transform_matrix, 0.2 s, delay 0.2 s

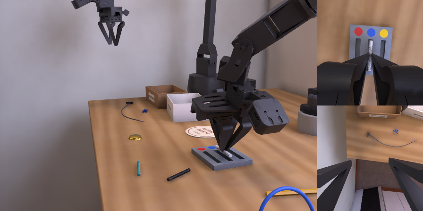R 395 -471 212, -1 -1 -100, -7 100 -1, 66. L 305 78 29, 0 -30 -95, -100 0 0, 5. Camera 620 605 250, -32 -92 -22, -94 34 -2
right matrix: -0.997 -0.071 -0.007 0.395 -0.070 0.997 -0.015 -0.471 0.008 -0.014 -1.000 0.212; gripper: 0.066
left matrix: 0.000 -1.000 -0.005 0.305 -0.954 0.001 -0.301 0.078 0.301 0.005 -0.954 0.029; gripper: 0.005

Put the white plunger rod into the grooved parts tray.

right matrix: -0.998 -0.070 -0.007 0.395 -0.070 0.997 -0.012 -0.471 0.008 -0.012 -1.000 0.212
left matrix: 0.001 -1.000 -0.004 0.305 -0.954 0.000 -0.301 0.078 0.301 0.004 -0.953 0.025; gripper: 0.000
